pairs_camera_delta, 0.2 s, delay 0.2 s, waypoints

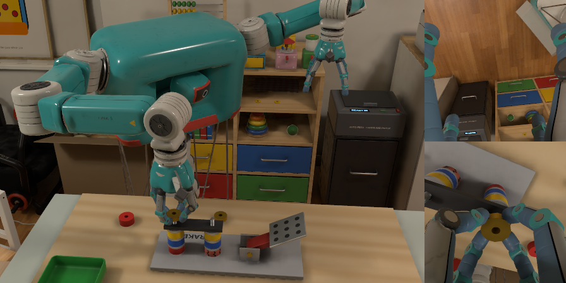R -74 142 902, 1 87 50, -87 -24 43, 22, tips 0 -17 123, 18 0 123, 0 18 123, -17 0 123. L 319 -164 1284, 1 87 50, -86 27 -44, 126, tips 0 73 123, 73 0 123, 0 -73 123, -73 0 123. Camera 684, -2 -87 -50

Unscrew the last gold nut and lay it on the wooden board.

R: position x=+2 y=-29 z=+4 rotation rx=+0.3 ry=+12.8 rz=+7.4 grip=-15 thumb thumb_x=+0 thumb_y=+11 thumb_z=-5 index index_x=-15 index_y=-1 index_z=-7 middle middle_x=+0 middle_y=-15 middle_z=-7 ring ring_x=+17 ring_y=-1 ring_z=-8 | L: position x=+0 y=+0 z=+0 rotation rx=+0.0 ry=+0.2 rz=+0.1
